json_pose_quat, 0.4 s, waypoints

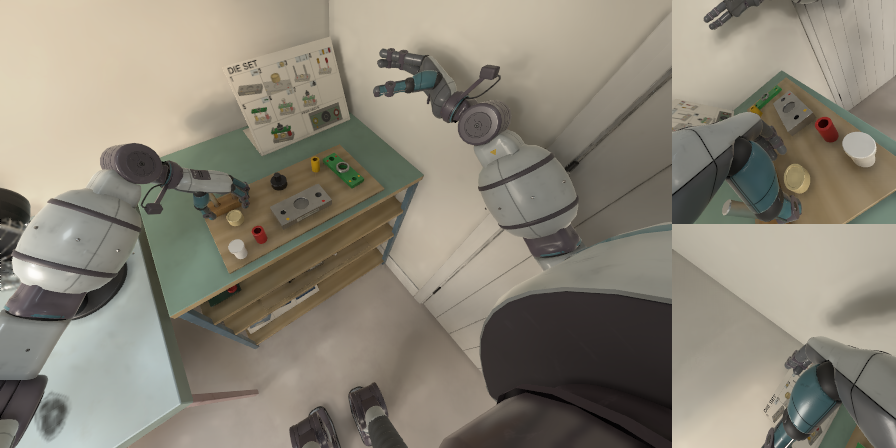R 679 -373 366, 56 83 -1, 83 -56 6, 119, tips 21 -14 152, 30 130 154, 6 130 155. L 690 91 75, 7 1 -100, -13 99 1, 73, tips 22 -11 153, 30 -105 155, 6 -105 154. Base. Camera 168 -28 653, 50 -22 -84, -40 -92 0
{"right": {"position": [0.679, -0.373, 0.366], "rotation": [0.313, -0.618, -0.352, -0.629], "gripper": 0.119, "thumb": [0.021, -0.014, 0.152], "index": [0.030, 0.130, 0.154], "middle": [0.006, 0.130, 0.155]}, "left": {"position": [0.690, 0.091, 0.075], "rotation": [0.035, -0.063, 0.997, 0.005], "gripper": 0.073, "thumb": [0.022, -0.011, 0.153], "index": [0.030, -0.105, 0.155], "middle": [0.006, -0.105, 0.154]}, "base": [0.000, 0.000, 0.000]}

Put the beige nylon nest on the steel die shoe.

{"left": {"position": [0.688, 0.087, 0.055], "gripper": 0.059, "thumb": [0.022, -0.019, 0.153], "index": [0.030, -0.098, 0.155], "middle": [0.006, -0.096, 0.154]}}
